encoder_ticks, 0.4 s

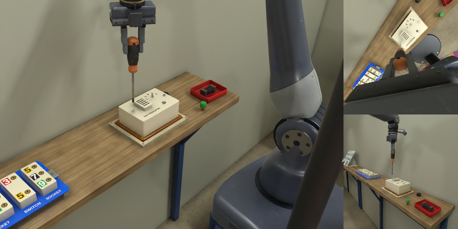R joints -17 29 65 0 86 -139, 523 139 287, 0 0 -100, -41 -91 -1, 31. Torso joints 525. Base. Camera -242 671 720, 61 -55 -57, -64 -76 4
1859,2373,2792,2050,3023,465,31,525,0,0,2048

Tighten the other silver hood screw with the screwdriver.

1860,2378,2834,2050,2971,458,22,525,0,0,2048
